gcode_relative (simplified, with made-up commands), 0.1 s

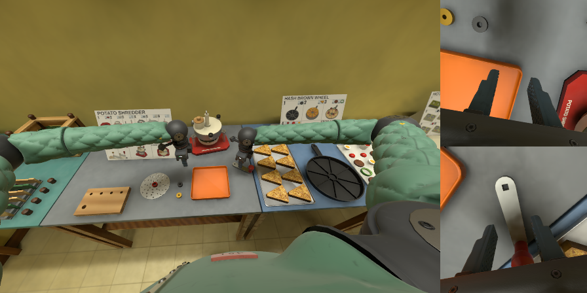R 586 -262 58, 0 0 -100, 71 -71 0, 45. L 624 41 126, 0 0 -100, 98 -18 0, 38. Base. Head -14 47. Camera 141 -22 738, 65 -16 -74, -24 -97 0

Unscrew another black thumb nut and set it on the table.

T1 G91 G1 X-0.3 Y0.3 Z0.3
T2 G91 G1 X12.1 Y-10.4 Z17.1 A0.0 B0.0 C-4.2 S38.3
